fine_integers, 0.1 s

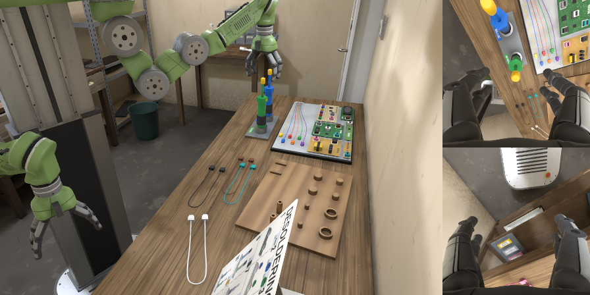R 272 -146 842, 0 0 -100, 9 100 0, 126, tips 18 -74 147, 18 74 147, -18 74 147, -18 -74 147. L 233 680 1064, 0 3 -100, 100 9 0, 90, tips 18 53 147, 18 -53 147, -18 -53 147, -18 53 147. Base. Camera 959 -232 1427, -63 58 -51, 69 72 -3
27156,-14593,84181,-1354,-31383,-21,12610,1842,-7383,14668,1842,7366,14673,-1842,7366,14673,-1842,-7365,14673,23330,68030,106422,-21080,-22956,-350,9037,1824,5324,14669,1842,-5313,14662,-1842,-5313,14669,-1842,5319,14674,0,0,0

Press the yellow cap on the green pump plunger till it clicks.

27181,-14531,84169,-1351,-31379,-15,12610,1842,-7381,14669,1842,7362,14675,-1842,7362,14675,-1842,-7362,14675,24162,67834,107316,-20484,-22307,-1528,9080,1826,5347,14666,1842,-5356,14658,-1842,-5356,14664,-1842,5362,14669,-11,17,0
